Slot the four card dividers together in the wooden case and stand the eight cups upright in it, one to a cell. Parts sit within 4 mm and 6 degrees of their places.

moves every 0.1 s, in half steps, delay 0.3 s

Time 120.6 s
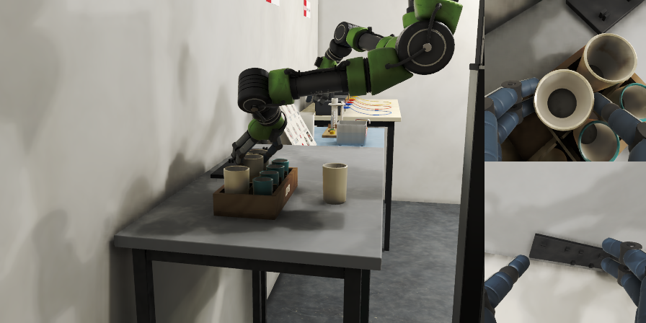C512 R559540681460591487522496402077t500452646i512547647m488546647e618500592 L504566557471581551587500550051t500534645i512466646m488465647e587500502

R439500399498486483500 L502492499t500503500i500496500m500496500
R433498379497484481500 L499482498t500504500i500495500m500495500
R432498369498482483500 L498462496t500508500i500492500m500493500
R437498366499482485500 L495444491m500494500
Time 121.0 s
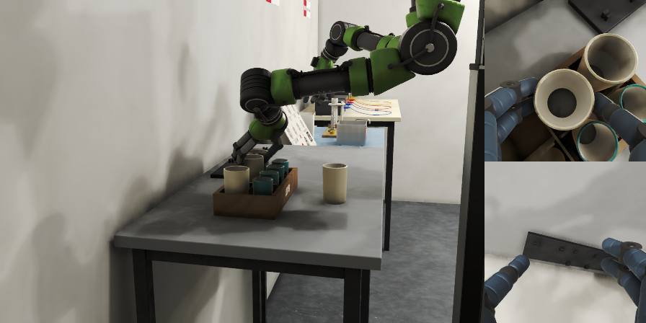C512 R554540675464592486524495403077t500452646i512547647m488546647e621499590 L504566557469581550585500552054t500536645i512465646m488464647e588500502

R445498364497482486500 L479434477501496502500
R454498364496484488500 L460438458501494502500t500503501
R461498365495484491500 L434458433500492500500
R466500365495484494500 L414478412500490500500
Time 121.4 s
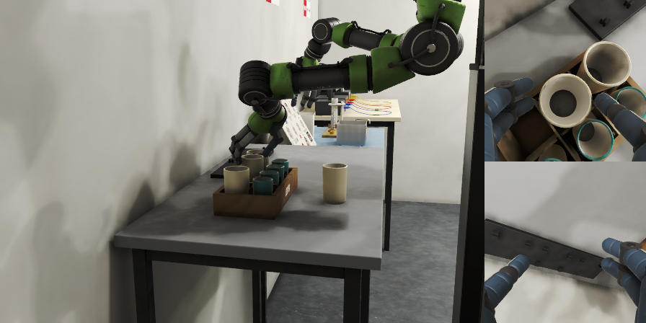C512 R543540653476596483533491406077t500452646i512547647m488546647e630499594 L503560556469581550585500552067t500542645i512458647m488458647e589500502

R474500363495484496500 L403492399500488500500
R483502362495484498500 L398496395500486500500
R492508362494484501500 L398498395500486500500
R501516362495484503500 L401498396500488500500
